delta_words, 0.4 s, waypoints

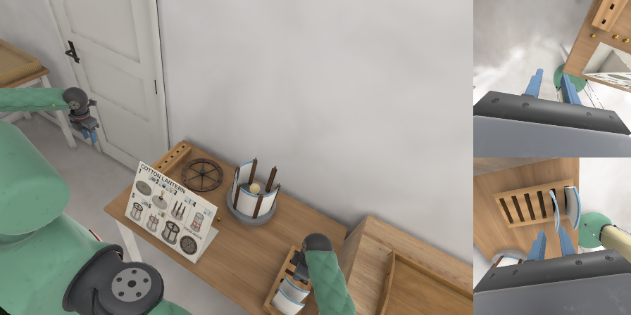R 330 960 360, 0 100 0, -46 0 -89, 26. L -548 900 890, 0 100 0, 90 0 -43, 36. Base. Camera 1981, 8 73 68, 99 -11 0

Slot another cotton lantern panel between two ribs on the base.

R right 9 down 37 near 25 cw 4 L right 1 tipaway 0 B500500500
